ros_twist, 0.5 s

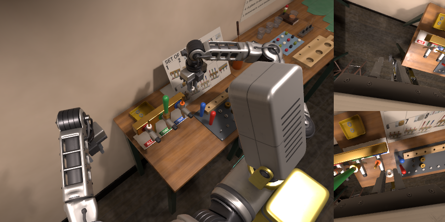R 475 -184 268, 0 -1 -100, -7 -100 1, 22. L 460 315 353, 0 0 -100, 0 -100 0, 34. Base. Camera 60 348 1052, 42 -38 -82, -70 -72 -3

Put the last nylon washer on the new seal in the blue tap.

right_twist: {linear: {x: 0.025, y: 0.076, z: -0.043}, angular: {x: 0.00, y: 0.00, z: 0.00}}
right_gripper: {position: 0.000}
left_twist: {linear: {x: 0.000, y: 0.000, z: 0.000}, angular: {x: 0.00, y: 0.00, z: 0.00}}
left_gripper: {position: 0.034}
cmd_vel: {linear: {x: 0.000, y: 0.000}, angular: {z: 0.000}}
